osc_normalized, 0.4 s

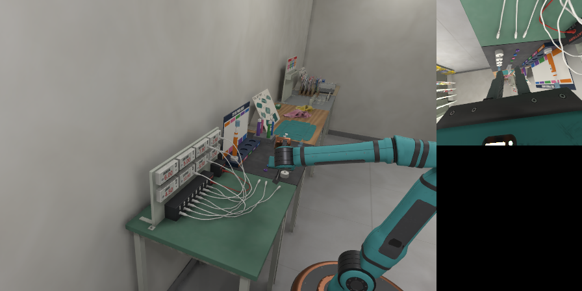R 426 -235 179, 5 -80 -60, 100 6 1, 24. Base. Camera 470 1011 795, 18 -90 -39, -97 -22 5

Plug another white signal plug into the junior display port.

[-0.095, -0.442, -0.224, 0.005, 0.006, -0.437, 0.56, 0.000, 0.000, 0.000]
